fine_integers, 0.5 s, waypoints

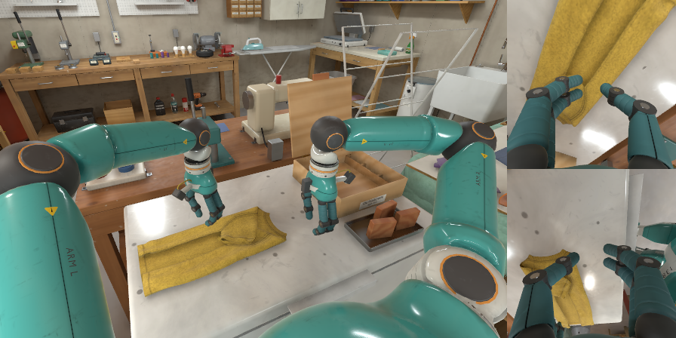R 379 -206 964, 0 0 -100, -100 8 0, 35, tips 0 -27 145, 12 25 146, -12 25 147. L 536 31 943, -1 0 -100, 85 52 -1, 25, tips 0 22 145, 12 -21 146, -12 -21 146. Base. Camera -8 133 1424, 77 -35 -53, -41 -91 0
37919,-20604,96412,-21270,23117,-21,3469,0,-2655,14544,1151,2517,14638,-1151,2531,14661,53644,3077,94293,-15343,-27384,87,2512,0,2151,14507,1152,-2073,14616,-1152,-2070,14622,0,0,0

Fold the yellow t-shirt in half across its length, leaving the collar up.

36708,-28597,97575,-22122,22315,48,3472,0,-2683,14547,1152,2547,14627,-1151,2558,14642,52368,-7376,93198,-6400,-30753,96,2553,0,2181,14516,1151,-2050,14604,-1152,-2145,14611,2,-4,0
